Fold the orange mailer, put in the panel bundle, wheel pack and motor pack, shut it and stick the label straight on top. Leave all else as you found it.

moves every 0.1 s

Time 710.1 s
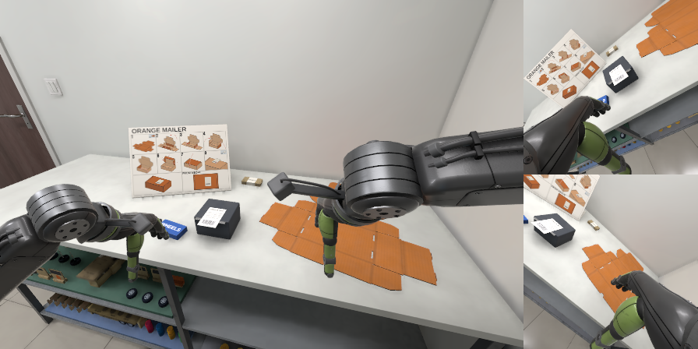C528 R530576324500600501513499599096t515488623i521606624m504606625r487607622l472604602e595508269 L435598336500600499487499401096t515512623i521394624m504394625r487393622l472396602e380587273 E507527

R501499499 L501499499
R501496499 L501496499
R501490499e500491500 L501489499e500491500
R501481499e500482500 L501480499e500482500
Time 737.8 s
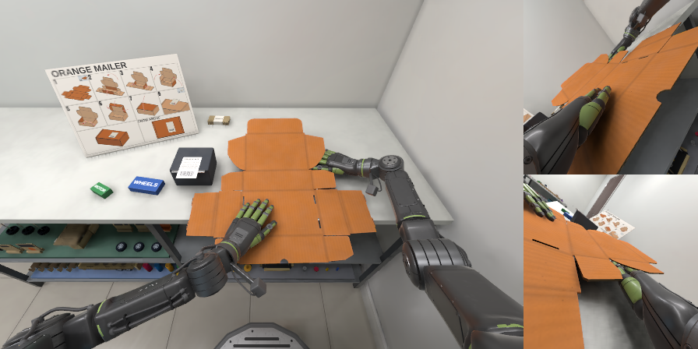C547 R553642381458588524424452543029t555603576i526642599m505653602r482645597l460623585e582605289 L494648321516593534458537417032t555396574i527356596m505344599r482353595l460377585e406619256 E500547

R485463497500487500500t501501498i501503495 Li500505506r500504505
R482461490497486495500t500501497i501503496 Lm499508509
R481462483496485492500t501501497 Li500505505m500509510
R481466477495485491500t503500497i500501498 Li500505505m499510511r500505506
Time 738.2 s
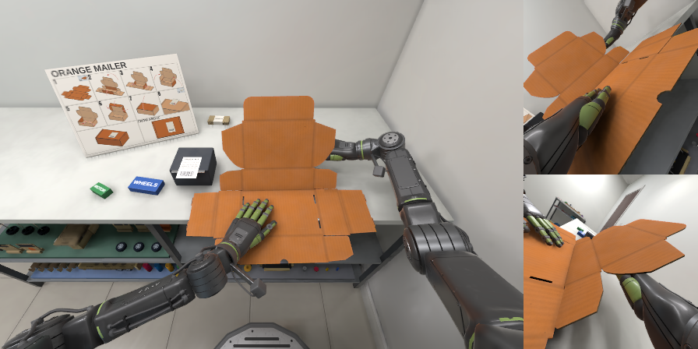C547 R547628378458589515416455529029t554604575i527643598m505653602r482645597l460623585e583599294 L494648321516593534459538417031t555396574i527356596m504344599r482353595l460377585e406620255 E500547

R481470472495485491500t500501498 Lm499511511r500506506
R482476466495486492500t503500498 Li500505505r500505505
R486486460493491494500t502500499i500503496 Lr500505505
R491496456490496495500t505499499i500503496e513512483 Lr501505505
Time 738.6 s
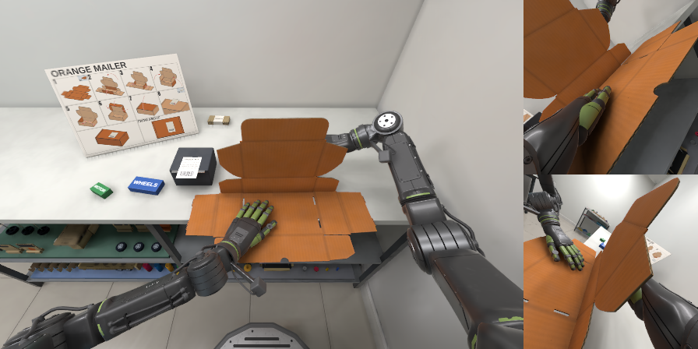C547 R540617362469595498406470514027t553606573i527641600m505653602r482645597l460623585e585599292 L494648321516593533458537417029t555396574i527357597m505347602r482356598l460377585e406619256 E500547

R493505454489498496500
R494512456489500496500t505498500 Li499504505m498509509
R495518459489502497500t505498501 Lr500505505
R496522464489504497500 Li500503504r500504505
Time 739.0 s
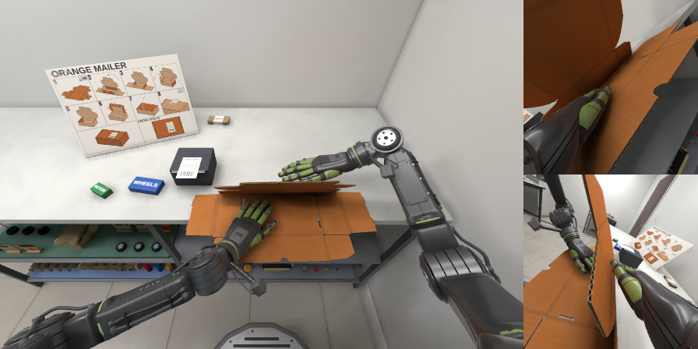C547 R537622342475595482404478518028t557604573i526641600m505653602r482645597l460623585e590607282 L494648322516593533458536417029t555396574i527357598m504347602r482357599l460377585e406619256 E500547

R498524470490506496500t503498501 Lm498508509
R499520479493505497500t503498501 Li500503503m498508508r500503504
R500502500500500500500t500499502 Li500504504r500502503
R500485519506496502500t499499502
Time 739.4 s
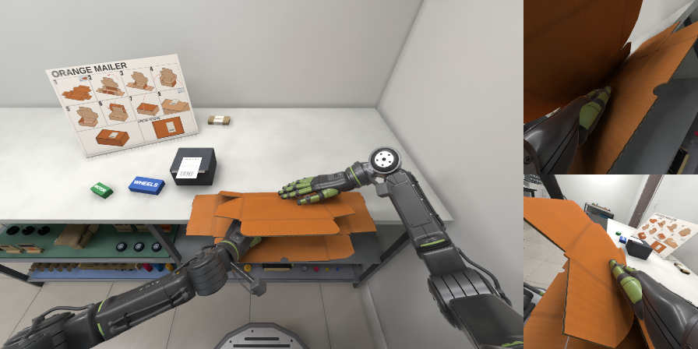C547 R537628335476594475405483526030t559603573i526643598m505653602r482645597l460623585e592611276 L494648322516593533458536417029t555396574i527357598m504347602r482356599l460377585e406619257 E500547

R500477528509494502500t498500502i501502497 Li500503503m499508508r501504504
R501477529509494502500t498500501i501503496 Lr501503502
R502481531509497503500 Lr501506505
R503486533510499503500t499500500 Li499503503r500502502
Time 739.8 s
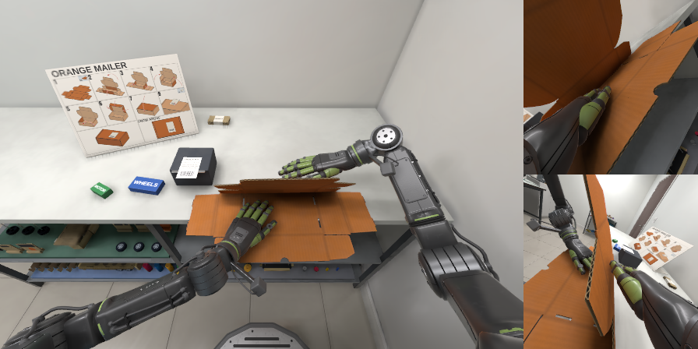C547 R538620346474595484404477517029t556603575i527642599m505653602r482645597l460623585e589604286 L494648322516593533458536417029t555396574i527357597m505347602r483356598l460377585e406619256 E500547

R505491534510500503500
R506494534509501503500t499500500 Li500502502
R507499534508503504500t501500500
R508505531507505505500t502500500
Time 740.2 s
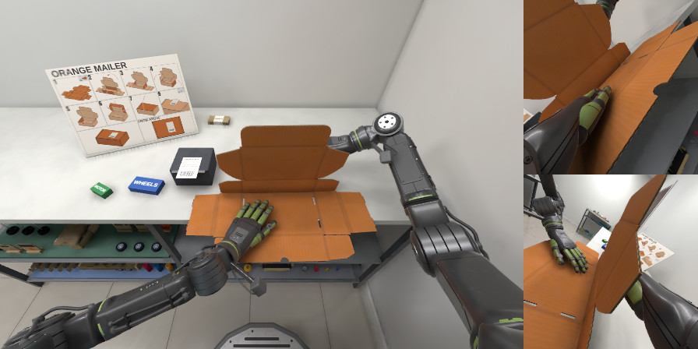C547 R540617363468595498406469514029t555604575i527642599m505653602r482645597l460623585e585598293 L494648322516593533458536417030t555396574i527357597m505347602r482356598l460377585e406619256 E500547

R510510526505507505500 Lr500502502
R510513521504509505500t500501500
R511515517504509505500t500500499
R512518515503510505500t497501500 L498503498m498508509
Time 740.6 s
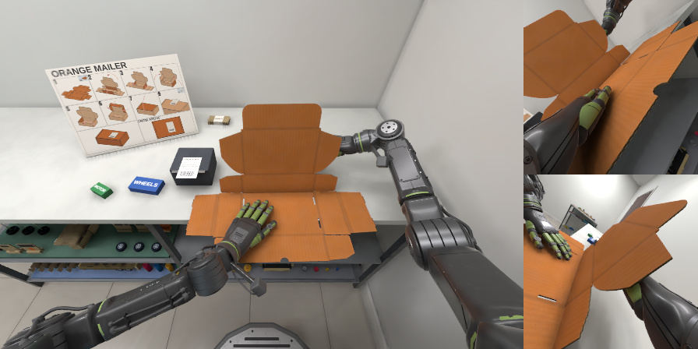C547 R545623374461592508411460523030t557603574i527642599m505653602r482645597l460623585e583598295 L494648322516593533458536417030t555396574i527357597m505347602r482356598l460377585e406619256 E500547

R512520514503510506500t494502500 L498492498495501502500i499502503
R516518510503510505500t499501500 L499482500495504503500
R529507499502509502500 L501480505496508504500i499500500m498507507r500499500
R542497488501507499500t501500500 L503481508496513504500i500499498m500501500r500498498e493480533
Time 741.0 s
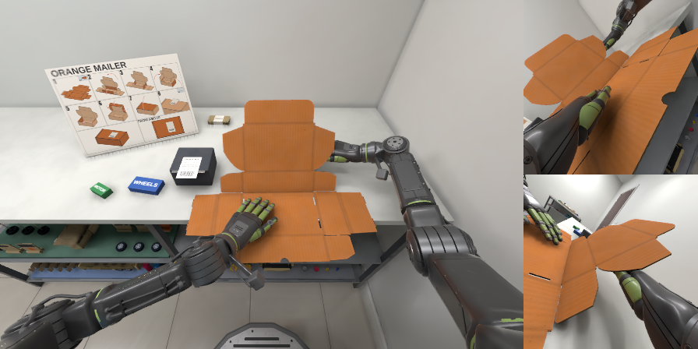C547 R551630378456588516418453533029t556604574i527642599m505653602r482645597l460623585e585601291 L494643321515595528454532417025t555396574i526358599m503353610r482357600l460377585e405616262 E500547

R548492484500506497500t498501500 L505484509496516505500i501498498m501496496e492475535
R548491484499506497500t499500500i500502497 L505486510496517505500m502493493r500498497
R546491484499505498500t499500500i500502498 L504487511496516505500m501494494r500497497
R543493481499505498500t501499500i500503497 L504487511496516505500i500500499
